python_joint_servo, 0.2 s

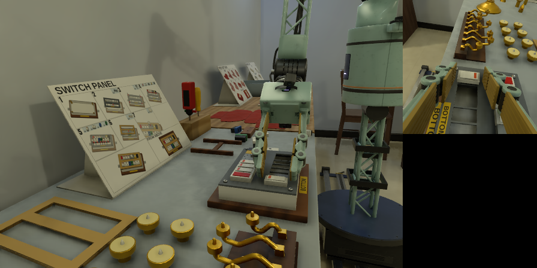R joints -65 75 98 -28 -52 4, 343 965 85, -1 86 -52, 100 1 0, 54. Torso joints 345. Base. Camera 284 1505 304, 38 -89 -26, -92 -38 -5
arm.servo_j([-1.133, 1.305, 1.703, -0.491, -0.910, 0.075])
arm.gripper.move(0.054)
torso.move(0.345)
base.move(0.000, 0.000, 0.000)

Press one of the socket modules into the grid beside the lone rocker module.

arm.servo_j([-1.138, 1.243, 1.769, -0.448, -0.857, 0.099])
